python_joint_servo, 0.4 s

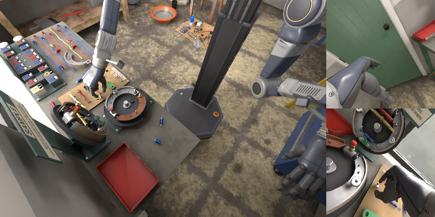R joints 68 78 -116 91 38 -33 57, 536 -334 36, 8 0 -100, 100 -4 8, 13, tips 15 27 124, 15 67 126, 7 44 74, -10 40 66, -22 39 59. L joints 58 17 -12 114 39 -86 -32, 443 404 164, 29 0 -96, -96 0 -29, 96, tips 15 12 123, 21 -106 124, 4 -106 125, -13 -107 122, -28 -104 102. Torso joints 603. Base. Camera 700 138 640, -40 -27 -88, -59 81 2
right.servo_j([1.190, 1.357, -2.026, 1.584, 0.658, -0.582, 1.003])
right.gripper.move(0.013)
right.move_thumb(0.015, 0.027, 0.124)
right.move_index(0.015, 0.067, 0.126)
right.move_middle(0.007, 0.044, 0.074)
right.move_ring(-0.010, 0.040, 0.066)
right.move_little(-0.022, 0.039, 0.059)
left.servo_j([1.007, 0.296, -0.202, 1.981, 0.674, -1.499, -0.556])
left.gripper.move(0.096)
left.move_thumb(0.015, 0.012, 0.123)
left.move_index(0.021, -0.106, 0.124)
left.move_middle(0.004, -0.106, 0.125)
left.move_ring(-0.013, -0.107, 0.122)
left.move_little(-0.028, -0.104, 0.102)
torso.move(0.603)
base.move(0.000, 0.000, 0.000)

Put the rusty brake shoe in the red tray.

right.servo_j([1.200, 1.318, -2.040, 1.567, 0.610, -0.567, 1.014])
right.move_ring(-0.010, 0.040, 0.065)
right.move_little(-0.021, 0.040, 0.059)
